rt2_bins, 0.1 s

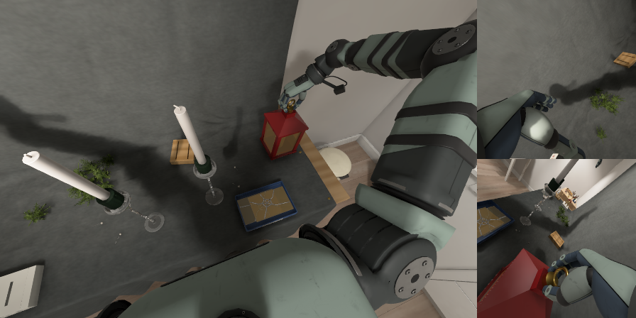R 509 -359 232, -1 0 -100, 24 97 0, 19, tips 11 23 104, 21 53 105, 5 55 105, -9 36 47. L 418 553 520, 0 0 -100, -98 19 0, 81, tips 13 10 103, 18 -89 104, 3 -90 105, -11 -90 102. Base. Head -20 59. Camera 117 -22 686, 48 -18 -86, -34 -94 0

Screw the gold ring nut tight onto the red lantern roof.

0 128 128 128 128 128 128 243 127 126 129 128 129 128 128 129 128 128 128 128 128 128 128 128 128 128 0 128 128 128 128 128 128 128 128 128 128 128 128 128 128 128 128 128
